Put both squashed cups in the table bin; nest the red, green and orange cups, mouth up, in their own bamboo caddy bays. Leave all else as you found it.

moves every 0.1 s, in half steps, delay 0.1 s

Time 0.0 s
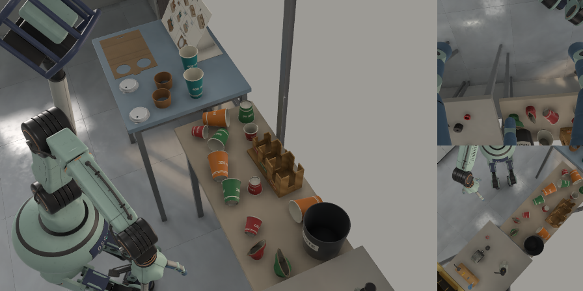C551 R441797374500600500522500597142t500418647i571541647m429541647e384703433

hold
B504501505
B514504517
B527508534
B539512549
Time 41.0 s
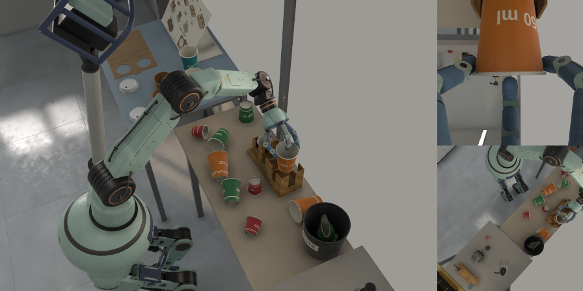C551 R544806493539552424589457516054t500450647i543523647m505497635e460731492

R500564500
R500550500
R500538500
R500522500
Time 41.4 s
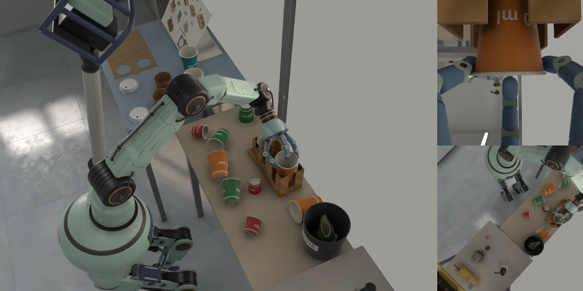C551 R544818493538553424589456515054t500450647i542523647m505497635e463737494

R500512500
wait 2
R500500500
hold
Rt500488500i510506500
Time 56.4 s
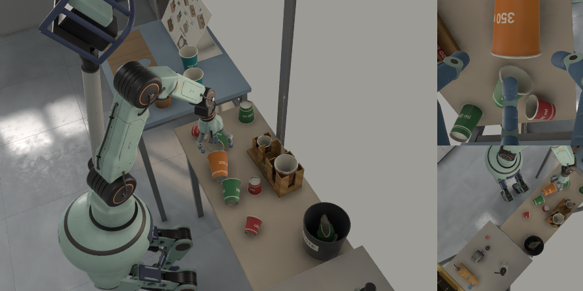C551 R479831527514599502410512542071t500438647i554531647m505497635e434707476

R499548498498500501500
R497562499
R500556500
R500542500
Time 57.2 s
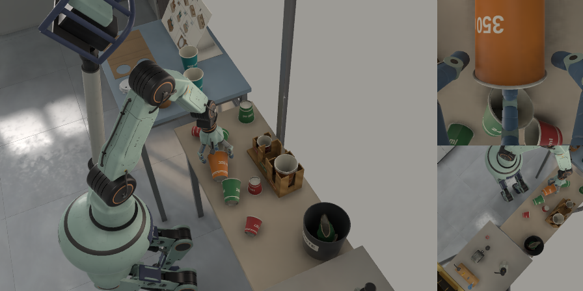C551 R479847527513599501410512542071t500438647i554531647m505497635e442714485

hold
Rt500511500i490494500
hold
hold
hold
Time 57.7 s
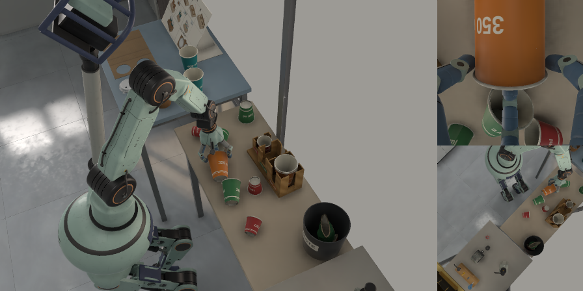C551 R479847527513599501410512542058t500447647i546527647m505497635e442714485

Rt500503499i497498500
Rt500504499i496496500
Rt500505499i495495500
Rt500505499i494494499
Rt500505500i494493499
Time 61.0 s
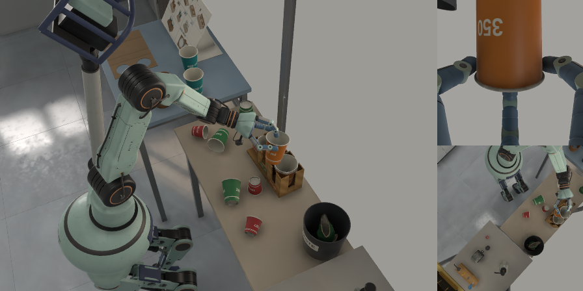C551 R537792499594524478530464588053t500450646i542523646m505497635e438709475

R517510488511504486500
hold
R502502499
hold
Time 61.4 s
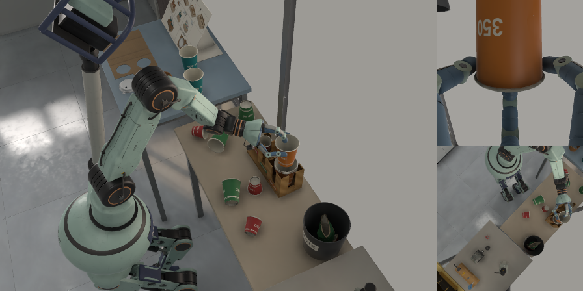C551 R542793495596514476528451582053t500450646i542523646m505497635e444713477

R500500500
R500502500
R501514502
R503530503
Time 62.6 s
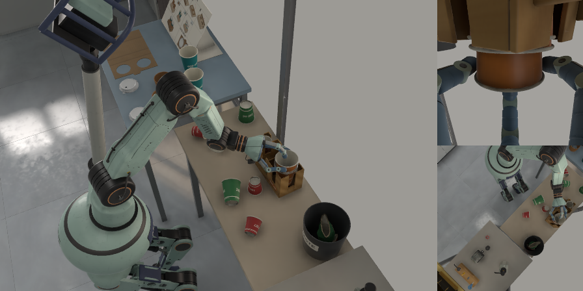C551 R543817496596516476529450582053t500450646i542523646m505497635e458726486

hold
R500500500
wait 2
Rt500483499i515509499
Rt500478498i517510499
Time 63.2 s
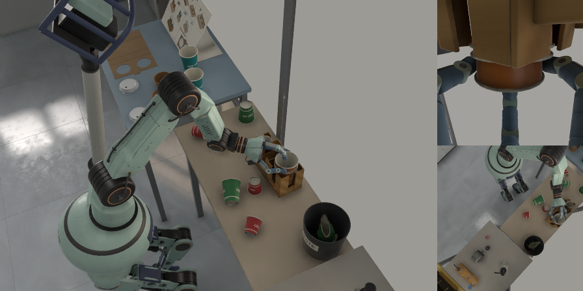C551 R543818496596516476529450582053t500450646i542523646m505497635e459727487

Rt500478497i517510498
Rt500496499i506504499
Rt500506501i498500500
Rt500509502i495498501
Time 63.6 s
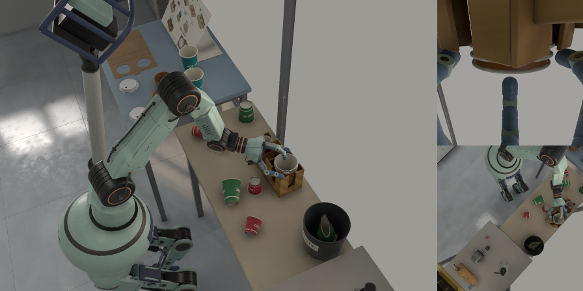C551 R543818496596516476529450582080t500429644i559533645m505497635e459727487

hold
Rt500503501
hold
hold
R502486499509504505500
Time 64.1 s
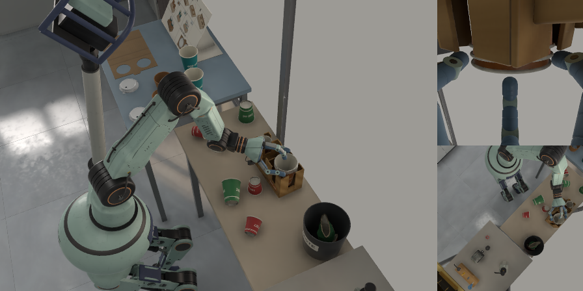C551 R543818496596516476529450582071t500438646i554531646m505497635e459727487

R499468498517510508500
R492450501526518515500
R484442509535524520500
R468454521543526523500
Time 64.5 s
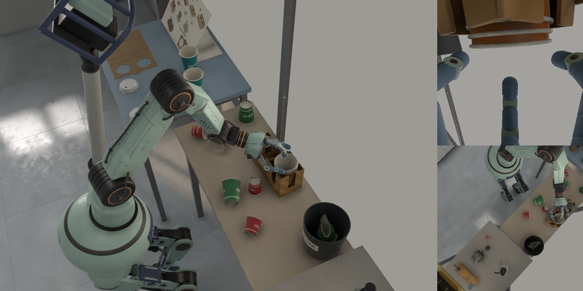C551 R542812495592525471538443573071t500438647i554531646m505497635e453721484

R452476530543526525500
R446494532543528525500
R446506532543528525500
R448512531543528525500
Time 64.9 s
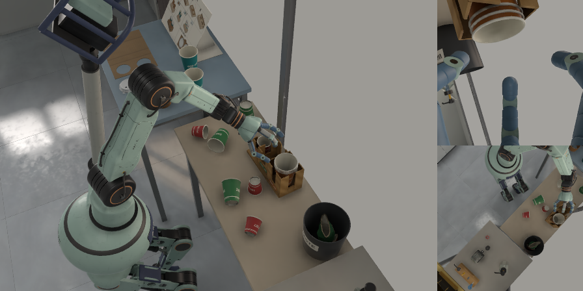C551 R533806501579551466561433543071t500438647i554531646m505497635e441711479

R449518529543528525500
R449522529543528525500
R448524527543528525500
R447526528546528526500
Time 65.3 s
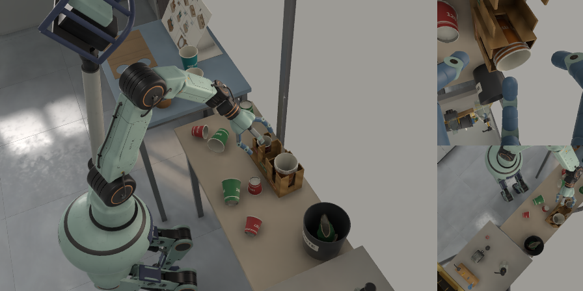C551 R521810507562574472578438508071t500438647i554531646m505497635e437708476

R447528528544528527500
R447530528543528525500
R447532528543528525500
R445534528544528527500
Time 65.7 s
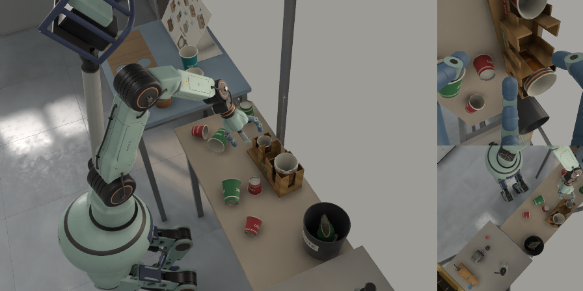C551 R509816514542590489586456473071t500438647i554531646m505497635e434706473

R445536528544528527500
R443538529543528525500
R445536528541526524500
R452532525536522522500
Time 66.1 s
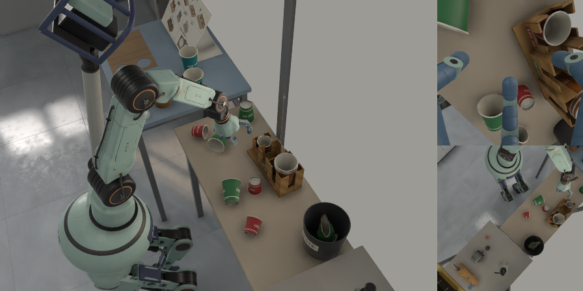C551 R496824522525596512582486445071t500438647i554531646m505497635e433705470

R458528523532518519500
R463524520526516515500
R469522518523514512500
R472520516521512513500
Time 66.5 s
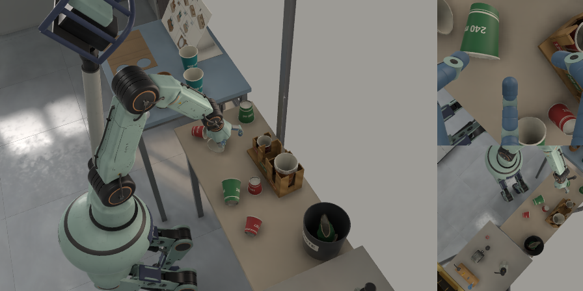C551 R487829528516593532574510433071t500438647i554531646m505497635e433705470

R474518516518512512500
R476516515516510511500
R476514515515508509500
R476514515517510508500
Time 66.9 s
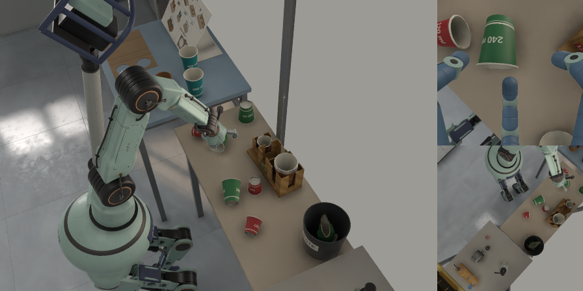C551 R481833531511590543566525430071t500438647i554531646m505497635e435707471

R480514513515510509500
R485514511511506506500
R492510506508504503500
R495504502
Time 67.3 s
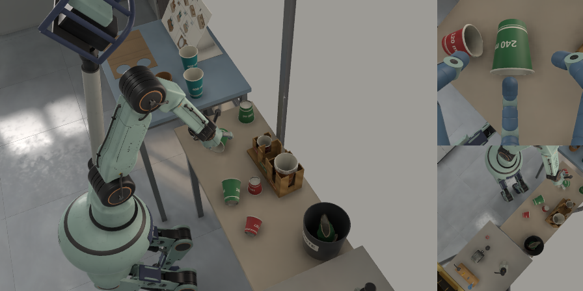C551 R477836534509586551560536429071t500438647i554531646m505497635e438708472

hold
hold
hold
R501512502
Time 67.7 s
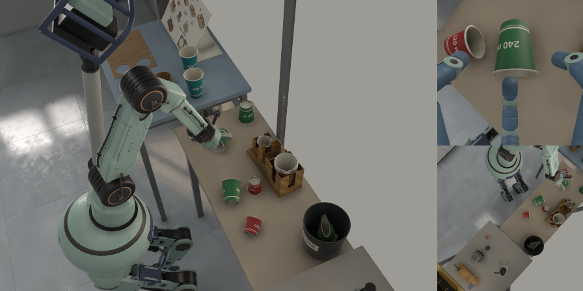C551 R476837534509585552559537429071t500438647i554531646m505497635e438708472

R502526504
R502544504
R501554502
R500550500
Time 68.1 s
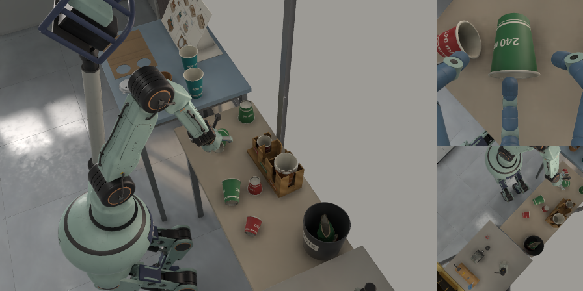C551 R476844535509585552559538429071t500438647i554531646m505497635e443711475

R500538500
R500522500
R500510500
R499504498
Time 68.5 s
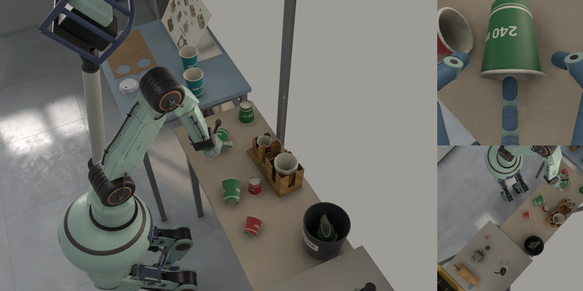C551 R476851535509585552559538429071t500438647i554531646m505497635e449716480

hold
hold
hold
Rt500517500i485492500
hold
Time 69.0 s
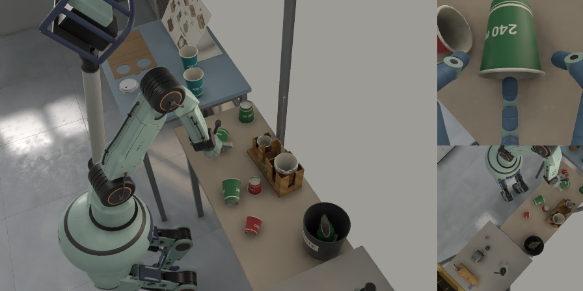C551 R476851535509585552559537429070t500439647i554531646m505497635e449717480

Ri488493500
hold
Rt500502500i497498501
Rt500503500i496497501
Rt500504499i494496500
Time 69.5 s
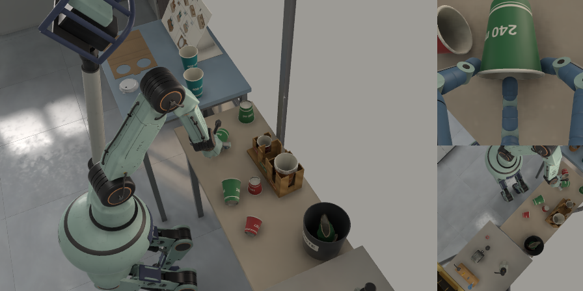C551 R476851535509585552559537429050t500454647i541524647m505497635e449716480

R500502500t500504499i493495500
Rt500505499i493494499
hold
hold
R502490499
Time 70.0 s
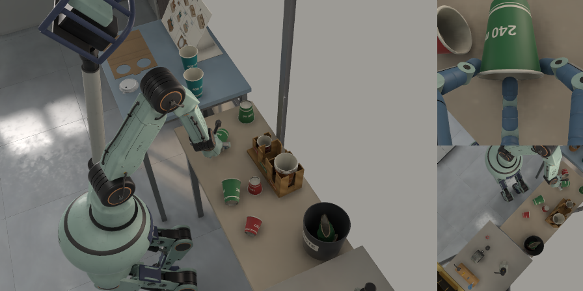C551 R476851535510585552559537429048t500455646i539523647m505497635e449717480

R507476497
R519462489
R533450481
R546442476
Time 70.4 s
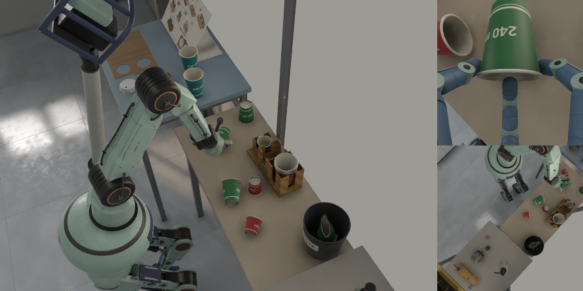C551 R479845533509585552559537429047t500455646i537522647m505497635e446714477

R552442473
R546452476494496501500
R536464482489492500500
R529470487484490498500
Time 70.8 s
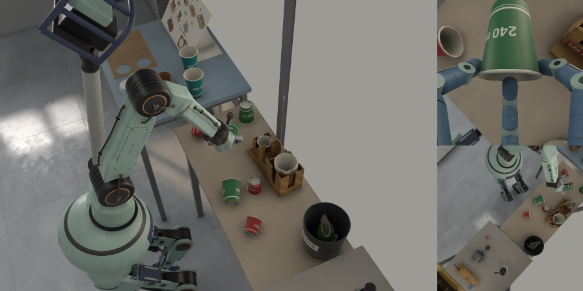C551 R489834528508586550561536429047t500455646i537522647m505497635e441709470

R526472489480490498500
R526472489477488497500
R529468487474486496500
R537462486468482497500
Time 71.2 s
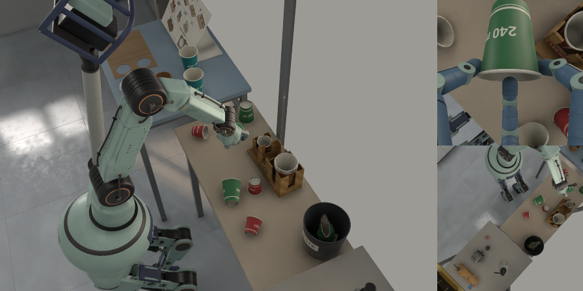C551 R495828525506592538567524430046t500456646i537522647m505497635e439708469

R544456485461480495500
R549452483456478495500
R554448483452474495500
R555448485449474494500
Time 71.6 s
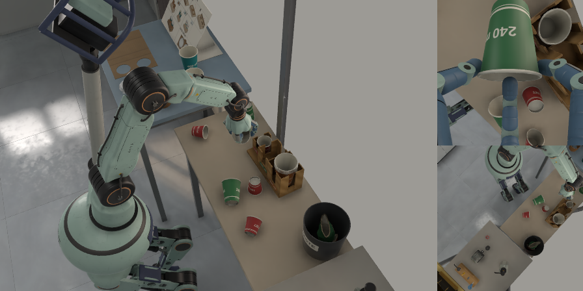C551 R504818521506599511578502438046t500456646i537522647m505497635e440709472

R553452488449474494500
R552454490449472494500
R553458492449472494500
R551460493449472494500
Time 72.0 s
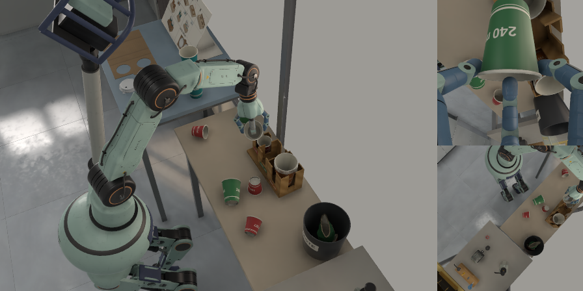C551 R516807518512596476588478459046t500456646i537522647m505497635e445714480

R551466493449474494500
R555472491449472494500
R553482492450472496500
R547500493455476496500
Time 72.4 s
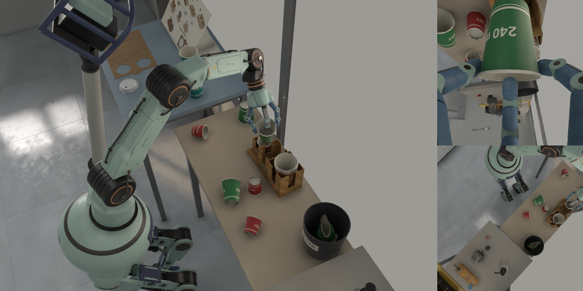C551 R528799515524581447592464487046t500456646i537522647m505497635e451722490

R538516497461480495500
R522524501470484496500
R508524503480488498500
R501514502
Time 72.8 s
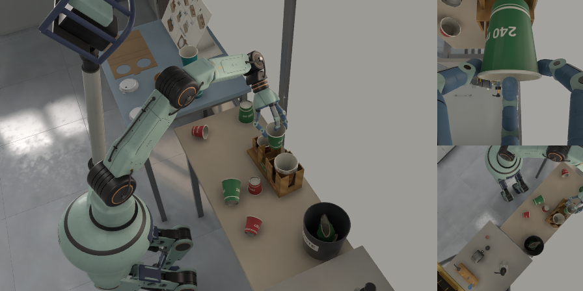C551 R535802514535564432591461510046t500456646i537522647m505497635e456731498

R500506500497498499500
hold
hold
R497514499
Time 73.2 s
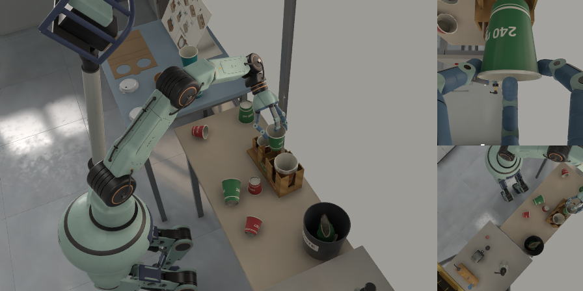C551 R535803514536562431591460512046t500456646i537522647m505497635e456733499

R497530499501498502500
R499552498502494505500
R501568497505494507500
R501570497503496503500
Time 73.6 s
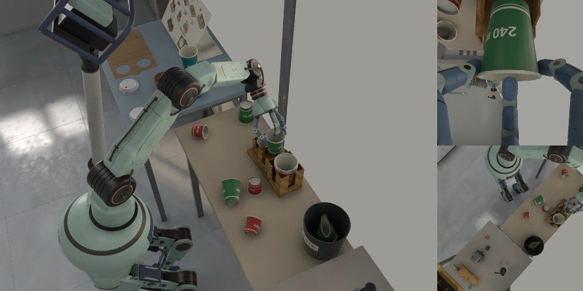C551 R535811514537564432592462514046t500456646i537522647m505497635e457734500

R499566498
R498550501
R498536501
R500522500
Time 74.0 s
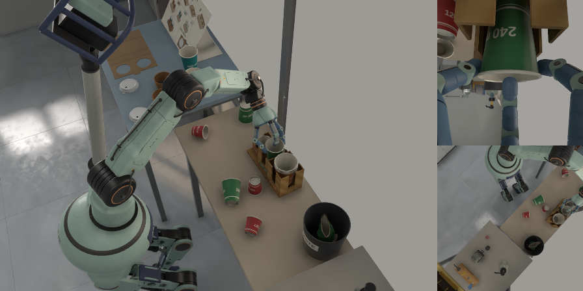C551 R535824514537564433592463515046t500456646i537522647m505497635e460738501

R500514500
hold
hold
hold
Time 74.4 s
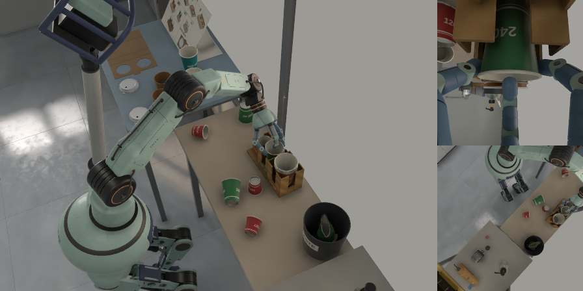C551 R535826514537565433592463515046t500456646i537522647m505497635e461740502

Rt500483499i516509499
Rt500473498i517510500
Rt500473497i517510499
Rt500496500i506504499
Rt500510502i498499500
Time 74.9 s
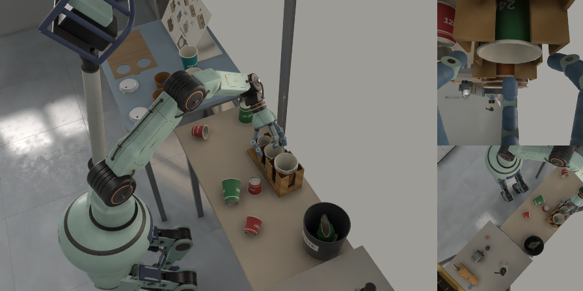C551 R535826514537565433592463515073t500432645i552530647m505497635e461740502

Rt500513502i496497500
Rt500508501i496497500
hold
hold
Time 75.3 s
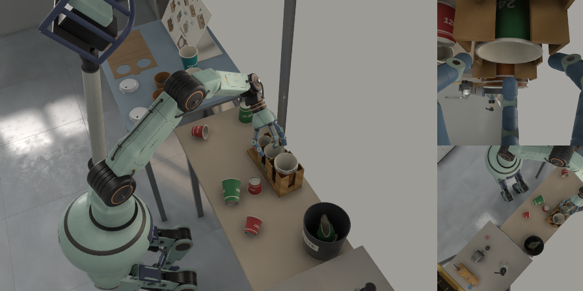C551 R535826514537565433592463515065t500442646i550529646m505497635e461740502

hold
hold
hold
hold
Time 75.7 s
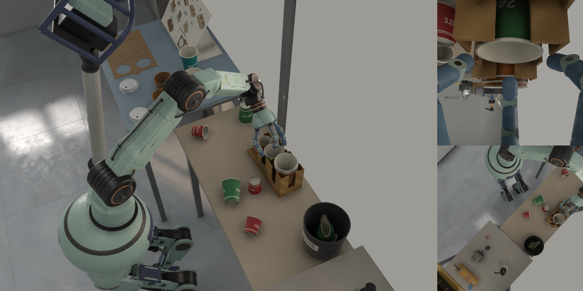C551 R535826514537565433592463515063t500444647i549528646m505497635e461740502

hold
R500494500503498503500
R495486502506496508500
R475484513513492516500
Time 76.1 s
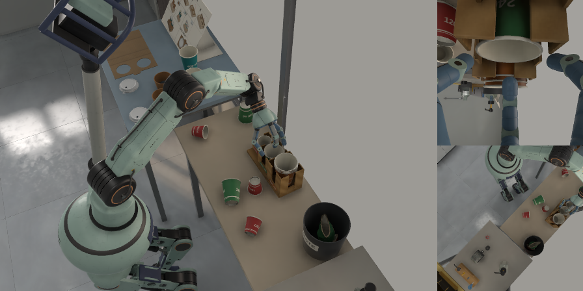C551 R535825514537566435592464515063t500444647i549528646m505497635e460739502

R456486528522488525500
R441494539528484534500
R434504544532482538500
R434512544533482540500
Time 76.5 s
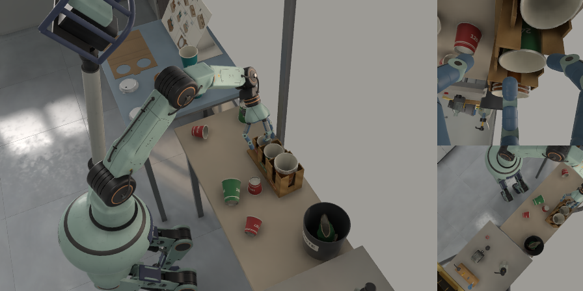C551 R524824521528582450596480520063t500444647i549528646m505497635e456731497

R434514544534482542500
R434516544534482542500
R436518543534482542500
R436520543535480541500
